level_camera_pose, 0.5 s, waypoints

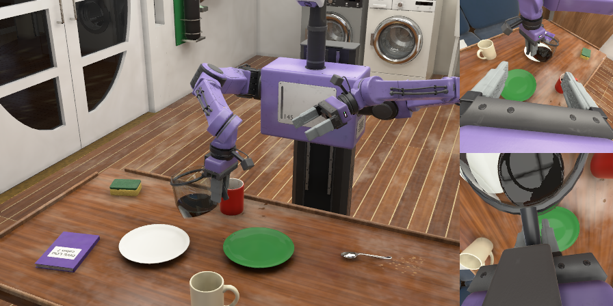R -41 727 1330, -9 99 4, 52 1 85, 20. L 194 567 1408, -88 42 -23, -23 4 97, 94. Camera 897, -1 41 91, 100 2 0
R490682583491599504552501585020 L548642602412542477477504597094

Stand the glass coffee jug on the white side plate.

R470699584461592501502500600000
